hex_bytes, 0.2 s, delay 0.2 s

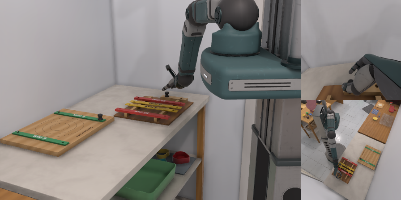R 74 512 1722, -65 56 51, 62 0 79, 20, tips 15 23 124, 15 71 125, 6 44 74. Base. Camera 587, -1 32 95, 100 2 0

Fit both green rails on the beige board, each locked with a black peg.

800800800800800800CBF800800800800800800800800800800800800
